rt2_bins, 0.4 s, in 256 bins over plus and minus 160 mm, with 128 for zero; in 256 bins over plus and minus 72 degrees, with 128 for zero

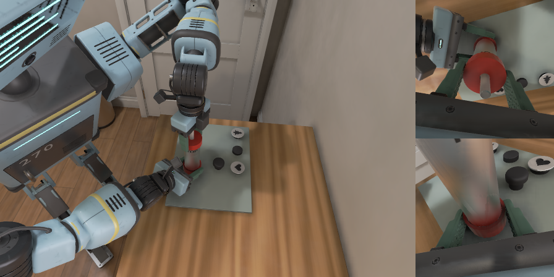R 412 255 30, -3 90 -43, 100 3 0, 58. L 412 256 163, 1 0 -100, -13 99 0, 58. Base. Camera 727 -85 733, -38 51 -77, 77 64 4

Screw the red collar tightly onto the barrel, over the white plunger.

0 128 128 128 128 128 128 151 128 128 128 128 128 60 127 128 128 128
